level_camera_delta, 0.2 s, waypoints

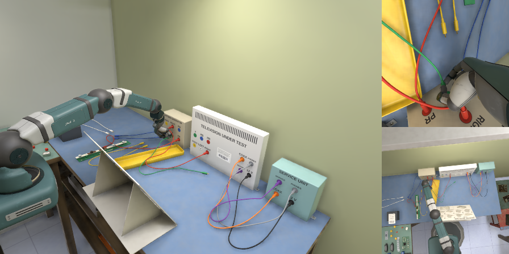R -91 673 1250, 72 69 5, -60 59 54, 0, tips 19 35 107, 18 56 108, 6 45 62. Base. Camera 720, 2 43 90, 100 -5 0

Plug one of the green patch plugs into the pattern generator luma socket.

R500499501500500500501t500512493i502489493m500500500 B500500500
